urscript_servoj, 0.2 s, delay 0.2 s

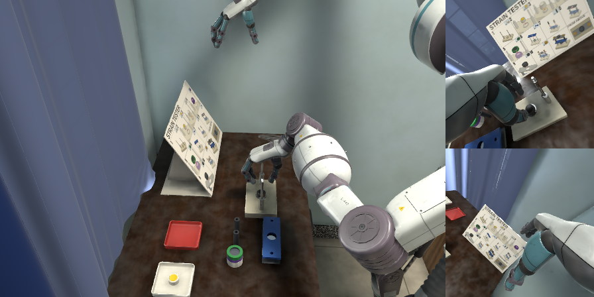R joints -4 146 -36 109 33 17 101, 529 -626 469, 0 0 -100, 100 0 0, 119, tips 21 -14 152, 30 130 154, 6 130 155. L joints 62 5 -90 99 16 -85 80, 505 -275 109, 1 0 -100, -97 25 -1, 41, tips 22 -27 153, 33 -89 154, 9 -89 154. Torso joints 560. Base. Camera 786 710 976, -12 -80 -59, -99 16 -2
servoj([-0.0635, 2.5486, -0.6301, 1.8961, 0.5767, 0.2930, 1.7576]) # right
rq_move(0) # right
set_thumb([0.021, -0.014, 0.152]) # right
set_index([0.030, 0.130, 0.154]) # right
set_middle([0.006, 0.130, 0.155]) # right
servoj([1.0791, 0.0895, -1.5758, 1.7356, 0.2755, -1.4891, 1.3981]) # left
rq_move(168) # left
set_thumb([0.022, -0.027, 0.153]) # left
set_index([0.033, -0.089, 0.154]) # left
set_middle([0.009, -0.089, 0.154]) # left
set_torso([0.560])
set_base([0.000, 0.000, 0.0000])

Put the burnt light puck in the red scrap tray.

servoj([1.0294, 0.0873, -1.6208, 1.6525, 0.2106, -1.3984, 1.4336]) # left
rq_move(188) # left
set_thumb([0.022, -0.032, 0.153]) # left
set_index([0.033, -0.085, 0.154]) # left
set_middle([0.009, -0.084, 0.154]) # left
set_base([0.000, 0.000, 0.0001])
